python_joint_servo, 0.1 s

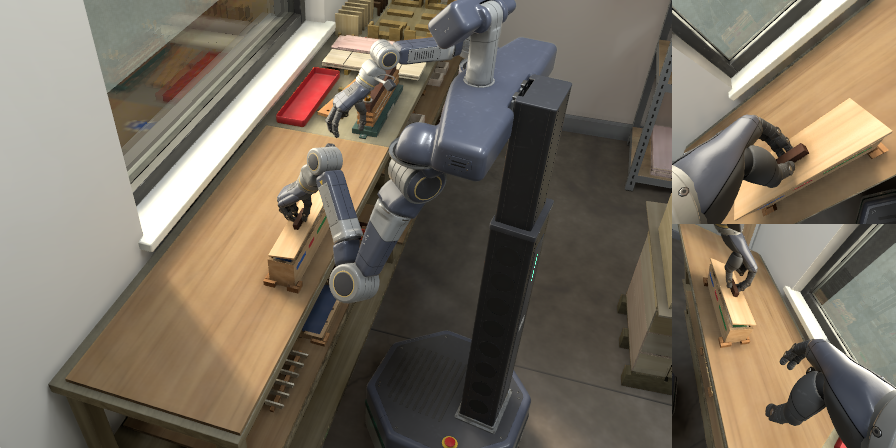R joints 63 89 -86 113 91 -57 0, 443 -150 1030, 1 1 -100, 65 76 1, 63, tips 15 8 124, 23 86 126, 6 86 125, -10 41 66, -21 39 59. L joints 50 33 -68 121 18 -104 42, 423 167 940, -12 -7 -99, -98 -15 13, 9, tips 15 -35 124, 24 -59 125, 6 -59 125, -10 -42 56, -22 -41 51. Torso joints 601. Base. Camera -362 1368 2117, 37 -67 -64, -88 -48 -2
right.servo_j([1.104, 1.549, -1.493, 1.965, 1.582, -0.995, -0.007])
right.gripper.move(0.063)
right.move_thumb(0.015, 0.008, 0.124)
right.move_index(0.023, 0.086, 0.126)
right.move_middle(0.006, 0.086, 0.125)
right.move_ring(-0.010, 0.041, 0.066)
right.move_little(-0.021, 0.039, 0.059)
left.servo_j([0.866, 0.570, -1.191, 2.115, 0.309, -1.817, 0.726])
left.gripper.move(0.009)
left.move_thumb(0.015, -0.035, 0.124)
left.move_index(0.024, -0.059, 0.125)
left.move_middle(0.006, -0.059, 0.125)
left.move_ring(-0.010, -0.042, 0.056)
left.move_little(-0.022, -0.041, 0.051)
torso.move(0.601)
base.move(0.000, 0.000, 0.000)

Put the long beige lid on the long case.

right.move_index(0.023, 0.085, 0.126)
right.move_middle(0.006, 0.085, 0.125)
right.move_ring(-0.010, 0.040, 0.065)
right.move_little(-0.021, 0.039, 0.060)
left.servo_j([0.893, 0.542, -1.215, 2.110, 0.287, -1.793, 0.711])
left.gripper.move(0.000)
left.move_thumb(0.017, -0.053, 0.118)
left.move_index(0.022, -0.050, 0.122)
left.move_middle(0.006, -0.052, 0.122)
left.move_ring(-0.010, -0.043, 0.056)
left.move_little(-0.021, -0.041, 0.052)
